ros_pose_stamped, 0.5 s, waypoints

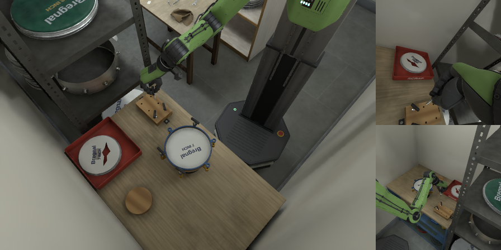R 515 -388 251, 0 0 -100, 63 -78 0, 5, tips 15 36 124, 24 56 125, 7 56 125, -10 42 56. Base. Camera 941 55 1116, -38 -25 -89, -55 84 0
pose: {position: {x: 0.5148, y: -0.3879, z: 0.2513}, orientation: {x: 0.942, y: 0.334, z: 0.002, w: 0.001}}
gripper: {position: 0.0046}
thumb: {thumb_x: 0.0152, thumb_y: 0.0364, thumb_z: 0.1241}
index: {index_x: 0.0238, index_y: 0.0555, index_z: 0.1254}
middle: {middle_x: 0.0070, middle_y: 0.0564, middle_z: 0.1252}
ring: {ring_x: -0.0100, ring_y: 0.0423, ring_z: 0.0556}
base: {forward: 0.0000, left: 0.0000, turn_left: 0.000}

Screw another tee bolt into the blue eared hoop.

pose: {position: {x: 0.5153, y: -0.3873, z: 0.2511}, orientation: {x: 0.943, y: 0.334, z: 0.002, w: 0.000}}
gripper: {position: 0.0000}
thumb: {thumb_x: 0.0180, thumb_y: 0.0573, thumb_z: 0.1160}
index: {index_x: 0.0215, index_y: 0.0456, index_z: 0.1213}
middle: {middle_x: 0.0057, middle_y: 0.0455, middle_z: 0.1201}
ring: {ring_x: -0.0099, ring_y: 0.0424, ring_z: 0.0555}
base: {forward: 0.0000, left: 0.0000, turn_left: 0.176}
